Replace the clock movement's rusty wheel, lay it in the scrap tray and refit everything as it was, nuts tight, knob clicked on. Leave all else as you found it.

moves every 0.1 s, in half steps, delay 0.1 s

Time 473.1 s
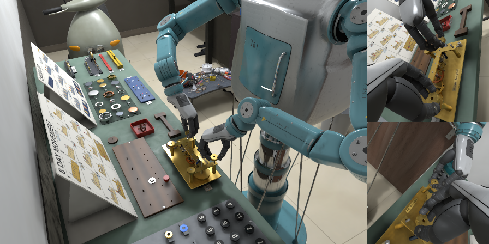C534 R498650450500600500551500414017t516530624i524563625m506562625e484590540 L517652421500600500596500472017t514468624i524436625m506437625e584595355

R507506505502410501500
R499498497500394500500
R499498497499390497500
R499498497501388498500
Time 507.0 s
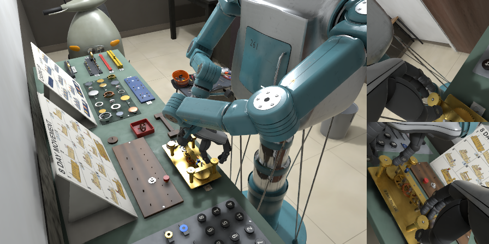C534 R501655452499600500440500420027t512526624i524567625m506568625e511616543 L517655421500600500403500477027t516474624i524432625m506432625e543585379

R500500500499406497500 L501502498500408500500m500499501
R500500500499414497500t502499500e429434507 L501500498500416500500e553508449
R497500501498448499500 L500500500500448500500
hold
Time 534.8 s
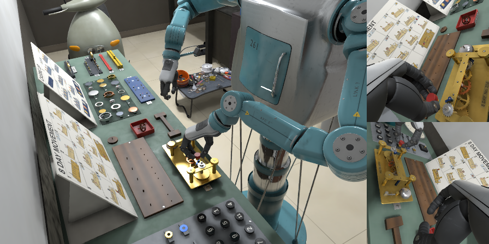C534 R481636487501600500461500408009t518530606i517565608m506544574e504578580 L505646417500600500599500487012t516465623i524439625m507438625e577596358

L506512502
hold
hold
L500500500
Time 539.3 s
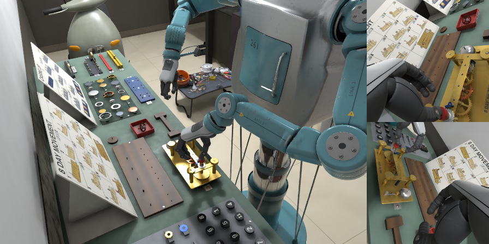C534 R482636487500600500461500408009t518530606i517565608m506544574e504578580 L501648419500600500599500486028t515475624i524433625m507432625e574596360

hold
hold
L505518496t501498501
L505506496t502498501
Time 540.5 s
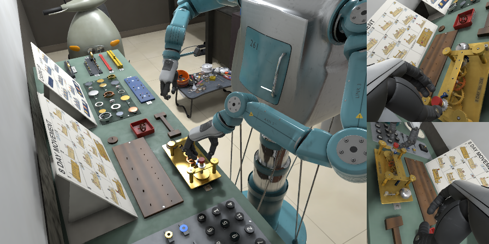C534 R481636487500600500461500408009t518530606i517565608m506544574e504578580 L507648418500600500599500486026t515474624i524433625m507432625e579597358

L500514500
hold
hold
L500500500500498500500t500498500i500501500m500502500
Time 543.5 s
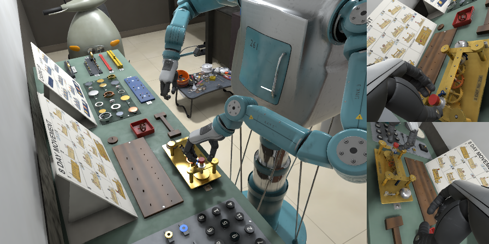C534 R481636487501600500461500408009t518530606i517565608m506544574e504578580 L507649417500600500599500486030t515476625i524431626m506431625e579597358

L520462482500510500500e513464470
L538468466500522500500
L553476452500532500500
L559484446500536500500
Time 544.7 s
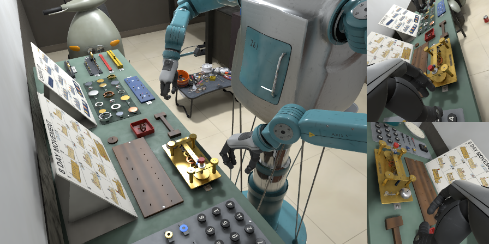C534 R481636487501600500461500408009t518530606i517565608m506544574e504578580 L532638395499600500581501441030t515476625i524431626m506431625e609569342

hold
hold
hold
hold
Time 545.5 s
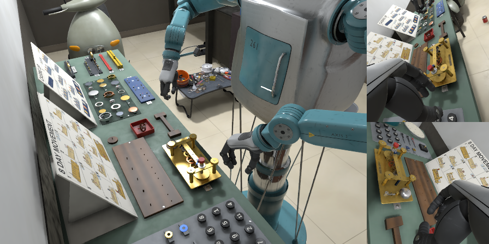C534 R481636487501600500461500408009t518530606i517565608m506544574e504578580 L532638395500600500580500441030t515476625i524431626m506431625e608569342

hold
hold
hold
hold
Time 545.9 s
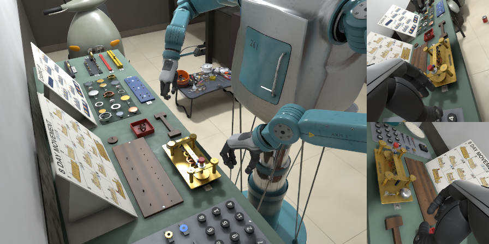C534 R481636487501600500461500408009t518530606i517565608m506544574e504578580 L532638395500600500580500441030t515476625i524431626m506431625e608569342

done
